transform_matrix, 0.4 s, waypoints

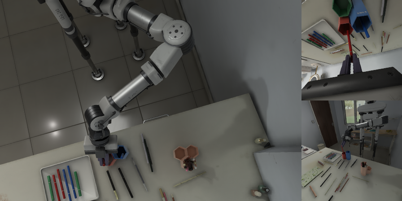R 771 -242 199, 55 -29 -78, 42 91 -5, 9. Camera 832 -70 1258, -17 8 -98, 45 89 -1
matrix: -0.721 0.418 0.553 0.771 0.301 0.908 -0.293 -0.242 -0.624 -0.045 -0.780 0.199; gripper: 0.009

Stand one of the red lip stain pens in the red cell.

matrix: -0.721 0.417 0.553 0.770 0.300 0.908 -0.293 -0.242 -0.624 -0.045 -0.780 0.135; gripper: 0.000
